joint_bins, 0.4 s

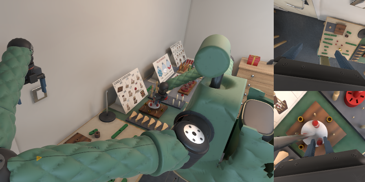R joints 56 91 -89 120 -130 57 -103, 535 -609 92, 26 -20 -94, -52 -85 3, 28. L joints 110 58 -91 102 104 -103 45, 742 362 574, 0 0 -100, 0 -100 0, 110. Torso joints 769. Base. Camera -8 764 1051, 42 -75 -50, -85 -52 6

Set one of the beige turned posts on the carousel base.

130 132 133 133 134 133 124 65 128 128 128 128 128 128 128 255 128 128 128 128
